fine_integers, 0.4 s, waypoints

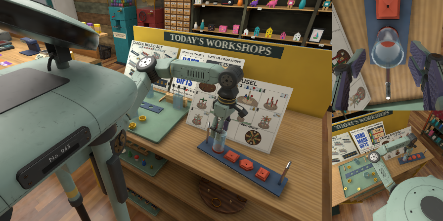R 532 -338 121, 0 0 -100, -96 27 0, 68. Base. Camera -120 -442 652, 72 40 -56, 48 -88 -2
53219,-33781,12143,18960,-25023,36,6784,0,0,0

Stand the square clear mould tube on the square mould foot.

53685,-27433,16176,18673,-25238,67,6782,-3,0,0
